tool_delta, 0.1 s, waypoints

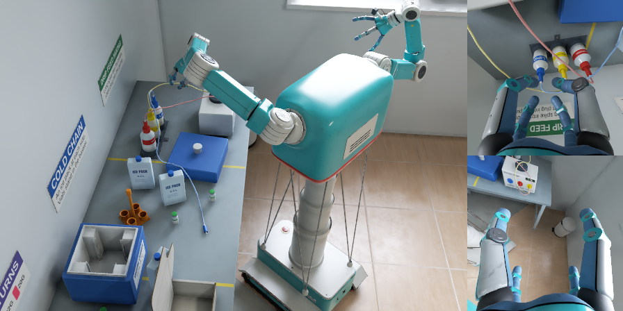R 542 1074 1801, -71 67 23, 53 29 80, 126, tips 0 -73 123, 72 0 123, 0 72 123, -72 0 123. L -229 1208 1651, -45 89 6, 45 28 -85, 33, tips 0 23 123, 23 0 123, 0 -23 123, -23 0 123. Base. Camera 1485, 0 70 71, 100 0 0

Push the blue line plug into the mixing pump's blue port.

R500500500r500500500 L479545440486512518501t500499500i500500500m500500500r500500500
